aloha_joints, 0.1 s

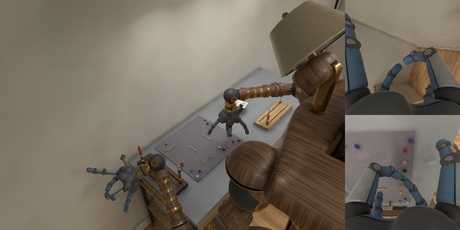R joints 68 70 -97 129 70 -97 -71, 515 -270 967, 1 0 -100, -67 74 0, 12, tips 0 -15 162, 116 0 177, 0 16 162, -116 0 177. L joints 68 22 -75 123 -43 -97 127, 646 509 1066, 43 83 -36, 79 -54 -28, 12, tips 0 16 163, 144 0 159, 0 -16 163, -143 0 160. Torso joints 392. Base. Camera -98 653 2023, 60 -49 -63, -69 -72 -10
[1.191, 0.377, -1.302, 2.146, -0.753, -1.700, 2.213, 0.06, 0.000, 0.016, 0.163, 0.144, 0.000, 0.159, 0.000, -0.016, 0.163, -0.143, 0.000, 0.160, 1.182, 1.216, -1.687, 2.254, 1.214, -1.699, -1.237, 0.06, 0.000, -0.015, 0.162, 0.116, 0.000, 0.177, 0.000, 0.016, 0.162, -0.116, 0.000, 0.177, 0.392, 0.000, 0.000, 0.000]

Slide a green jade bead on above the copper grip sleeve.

[1.191, 0.377, -1.303, 2.144, -0.754, -1.700, 2.214, 0.06, 0.000, 0.016, 0.163, 0.146, 0.000, 0.157, 0.000, -0.015, 0.162, -0.147, 0.000, 0.156, 1.298, 1.249, -1.683, 2.276, 1.253, -1.693, -1.339, 0.00, 0.000, -0.012, 0.159, 0.116, 0.000, 0.177, 0.000, 0.009, 0.157, -0.116, 0.000, 0.177, 0.392, 0.000, 0.000, 0.000]
